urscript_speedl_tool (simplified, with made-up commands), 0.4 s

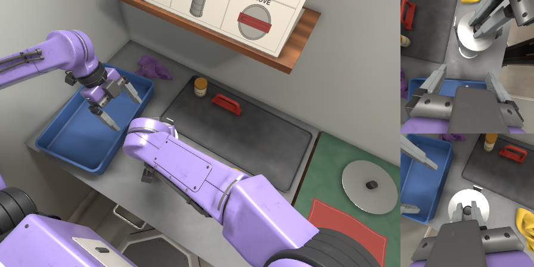R -91 587 292, -4 86 50, 100 0 7, 20. L -188 575 351, 38 90 -20, -47 0 -88, 94. Base. Camera 798, 4 89 45, 100 -4 0

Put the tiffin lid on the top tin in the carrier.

right: speedl(in_tool([0.000, 0.000, 0.000, 0.00, 0.00, 0.00]), a=5)
right: rq_move(147)
left: speedl(in_tool([0.000, 0.000, 0.000, 0.00, 0.00, 0.00]), a=5)
left: rq_move(0)
set_base([0.000, 0.000, 0.000])
